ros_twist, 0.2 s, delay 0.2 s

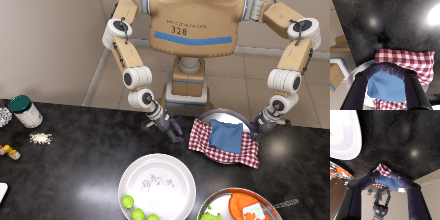R 557 -17 60, 8 60 -79, -96 -15 -22, 21, tips 0 -19 146, 0 18 147. L 505 274 29, 0 -14 -99, 100 0 0, 0, tips 0 5 143, 0 -5 145. Camera 1024 -20 867, -58 -7 -81, -11 99 0

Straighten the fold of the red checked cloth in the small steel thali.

right_twist: {linear: {x: -0.007, y: -0.001, z: 0.041}, angular: {x: -0.26, y: 0.31, z: -0.43}}
right_gripper: {position: 0.020}
right_thumb: {thumb_x: 0.000, thumb_y: 0.000, thumb_z: 0.000}
right_index: {index_x: 0.000, index_y: 0.000, index_z: 0.000}
left_twist: {linear: {x: 0.000, y: 0.000, z: 0.000}, angular: {x: 0.00, y: 0.00, z: 0.00}}
left_gripper: {position: 0.000}
left_thumb: {thumb_x: 0.000, thumb_y: 0.000, thumb_z: 0.000}
left_index: {index_x: 0.000, index_y: 0.000, index_z: 0.000}
